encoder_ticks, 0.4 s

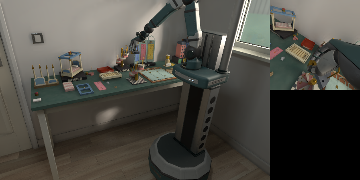R joints 69 6 126 6 28, 265 -451 1081, 31 -1 -95, -2 -100 0, 17, tips 16 28 124, 22 59 126, 4 61 125. Torso joints 672. Base. Camera 1077 829 1479, -50 -74 -45, -84 54 3
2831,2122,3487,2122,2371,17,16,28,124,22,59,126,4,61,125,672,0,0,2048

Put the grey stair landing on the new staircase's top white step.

2829,2123,3486,2123,2371,2,18,52,116,20,43,119,5,55,122,672,-46,0,2059
